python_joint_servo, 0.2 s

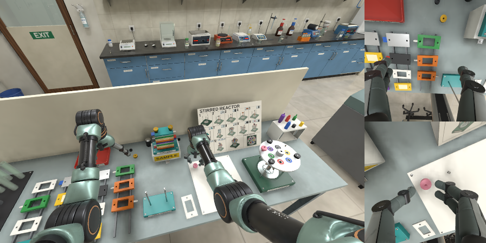R joints 32 -6 58 -7 -91 113, 580 -192 57, -1 -4 -100, -34 -94 4, 37, tips 0 -28 145, 12 27 146, -12 27 147. L joints 39 -2 73 -2 -112 91, 603 218 202, 0 0 -100, 0 -100 0, 126, tips 0 75 145, 12 -74 147, -12 -74 147. Torso joints 813. Base. Head -12 42. Camera 137 -18 795, 72 -16 -67, -21 -98 0
right.servo_j([0.562, -0.106, 1.007, -0.124, -1.585, 1.977])
right.gripper.move(0.037)
right.move_thumb(0.000, -0.028, 0.145)
right.move_index(0.012, 0.027, 0.146)
right.move_middle(-0.012, 0.027, 0.147)
left.servo_j([0.682, -0.043, 1.278, -0.034, -1.953, 1.585])
left.gripper.move(0.126)
left.move_thumb(0.000, 0.075, 0.145)
left.move_index(0.012, -0.074, 0.147)
left.move_middle(-0.012, -0.074, 0.147)
torso.move(0.813)
base.move(0.000, 0.000, 0.000)
head.move(-0.216, 0.737)

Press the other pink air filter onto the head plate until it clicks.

right.servo_j([0.565, -0.102, 1.003, -0.121, -1.583, 1.976])
